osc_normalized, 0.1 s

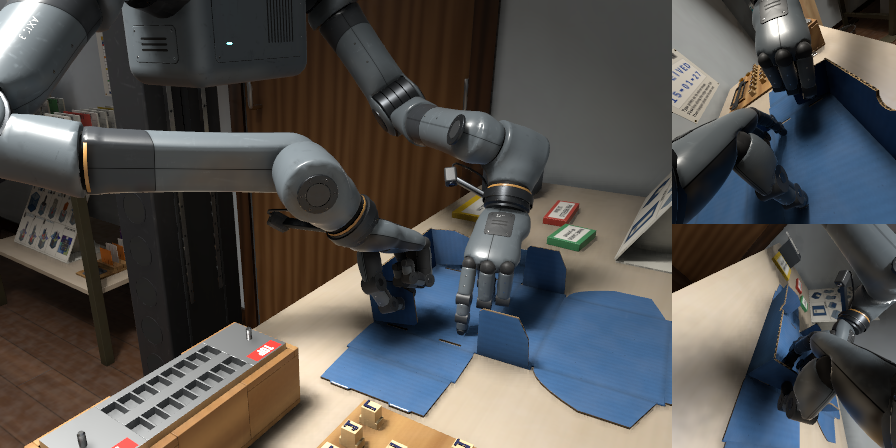R 458 -140 36, 31 -1 -95, 24 97 7, 0, tips 14 36 107, 25 55 108, 6 46 62, -14 43 56. L 530 -56 17, 0 0 -100, -15 99 0, 58, tips 17 4 123, 28 -97 125, 6 -44 75, -13 -40 67. Base. Camera 718 -705 376, -51 79 -34, 84 54 -1

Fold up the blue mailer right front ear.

[0.000, 0.000, 0.000, 0.000, 0.000, 0.000, 0.78, 0.006, -0.037, 0.003, 0.004, 0.039, 0.003, 0.000, -0.006, 0.027, 0.000, -0.009, 0.019, 0.000, 0.000, 0.000, 0.000, 0.000, 0.000, 0.10, 0.000, 0.000, 0.000, 0.000, 0.000, 0.000, 0.000, 0.000, 0.000, 0.000, 0.000, 0.000, 0.000, 0.000, 0.000]
